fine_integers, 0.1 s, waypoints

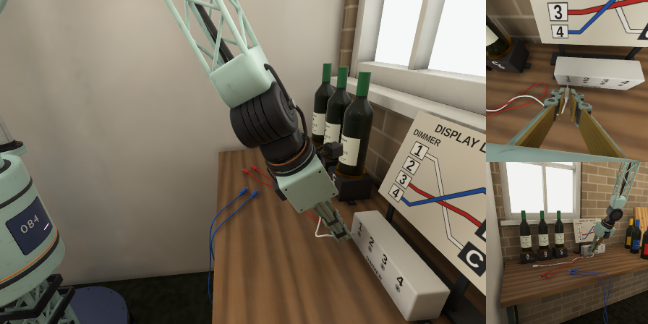R 954 -177 63, 51 11 -85, -1 -99 -13, 12. Camera 724 -607 466, 4 90 -44, 100 -7 -6
95373,-17709,6276,-29072,623,-8011,1244

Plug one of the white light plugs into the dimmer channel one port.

96581,-17712,6310,-29081,608,-8008,0
